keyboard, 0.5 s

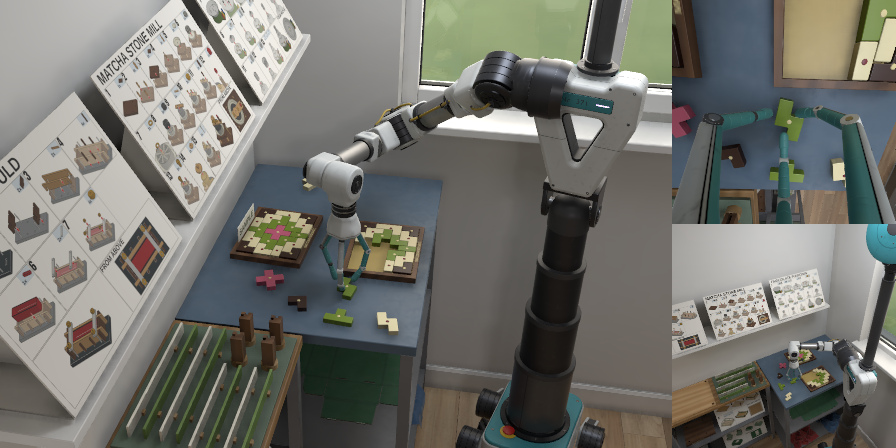R 18 1289 1700, 0 100 0, 78 0 -63, 40, tips 0 -26 199, 22 13 199, -23 13 199. Base. Camera 2198, 0 55 83, 100 0 0

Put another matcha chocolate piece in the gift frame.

> d1 f11 s1
